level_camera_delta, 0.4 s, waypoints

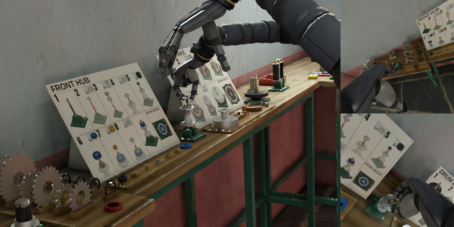R 30 358 1841, 0 100 0, -86 0 51, 20, tips 15 28 124, 23 63 125, 6 62 125, -10 42 56, -22 41 51. L 41 163 1134, 0 100 0, 99 0 -13, 96, tips 15 12 123, 21 -106 124, 4 -106 125, -13 -107 122, -28 -104 102. Base. Camera 1353, -2 22 98, 100 7 0

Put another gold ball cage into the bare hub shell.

R500517500500500500485t500509498i499494498m500495498r500500501l500500500 L500500500 B500500500
